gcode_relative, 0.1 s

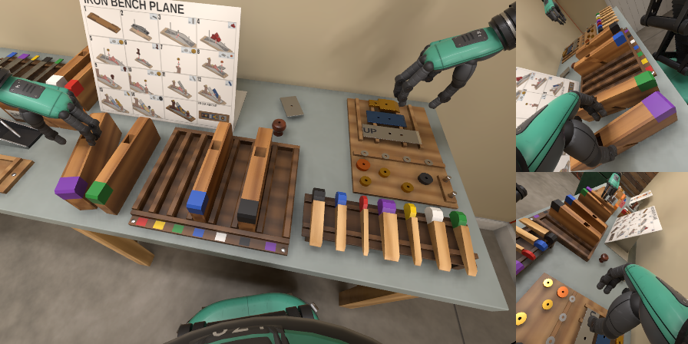R 468 -400 972, 0 0 -100, 34 94 0, 47, tips 15 16 124, 24 77 125, 6 77 125, -10 40 66, -21 39 59. L 525 331 892, 0 0 -100, 6 100 0, 51, tips 15 -14 125, 24 -80 125, 6 -79 126, -10 -41 66, -22 -39 59. Base. Camera 133 -11 1276, 55 -9 -83, -14 -99 2

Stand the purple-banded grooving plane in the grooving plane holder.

T1 G91 G1 X0.0 Y0.0 Z0.0 A0.0 B0.0 C0.0 S46.7
T2 G91 G1 X-0.4 Y0.2 Z-7.7 A0.0 B0.0 C0.2 S50.6
